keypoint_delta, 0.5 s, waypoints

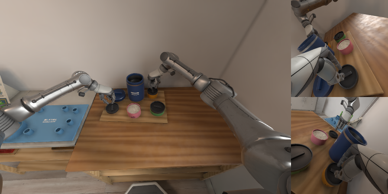R 60 519 619, 0 100 -1, -100 0 -5, 6, tips 16 33 134, 17 64 134, 7 47 80, -11 44 71. L -242 542 483, 0 100 -1, -98 0 -21, 4, tips 16 -35 133, 18 -63 134, 7 -47 80, -11 -44 71. Base. Camera 630, 0 71 70, 100 0 0

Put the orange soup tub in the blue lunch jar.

R494511506505499503496500502t500499501i499504501m500500501r500500501 L502524498492500503502500503t500502501i499495501m500500500r500500501 B500500500
